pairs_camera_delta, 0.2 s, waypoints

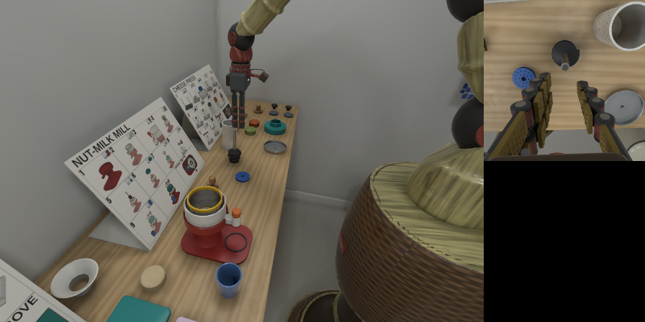R -7 -151 889, -2 82 57, 24 -55 80, 32. Base. Camera 574, 3 -82 -57

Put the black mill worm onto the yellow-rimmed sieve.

position x=-21 y=+27 z=+31 rotation rx=+0.0 ry=+0.3 rz=+0.5 | base forward=+1 left=+1 turn_left=+0.0
